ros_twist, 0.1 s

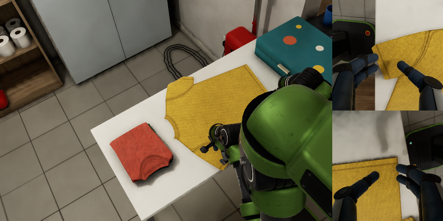R 385 -183 57, 0 1 -100, -98 19 0, 31, tips 0 -25 145, 12 24 146, -12 24 146. L 357 137 57, 0 0 -100, 100 0 0, 35, tips 0 27 146, 12 -25 146, -12 -25 146. Base. Camera -92 488 1136, 55 -22 -81, -51 -85 -12

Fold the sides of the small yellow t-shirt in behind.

right_twist: {linear: {x: 0.002, y: 0.001, z: -0.054}, angular: {x: 0.00, y: 0.00, z: 0.00}}
right_gripper: {position: 0.032}
right_thumb: {thumb_x: 0.000, thumb_y: 0.000, thumb_z: 0.000}
right_index: {index_x: 0.000, index_y: 0.000, index_z: 0.000}
right_middle: {middle_x: 0.000, middle_y: 0.000, middle_z: 0.000}
left_twist: {linear: {x: -0.004, y: 0.008, z: -0.054}, angular: {x: 0.00, y: 0.00, z: 0.00}}
left_gripper: {position: 0.036}
left_thumb: {thumb_x: 0.000, thumb_y: 0.000, thumb_z: 0.000}
left_index: {index_x: 0.000, index_y: 0.000, index_z: 0.000}
left_middle: {middle_x: 0.000, middle_y: 0.000, middle_z: 0.000}
cmd_vel: {linear: {x: 0.000, y: 0.000}, angular: {z: 0.00}}
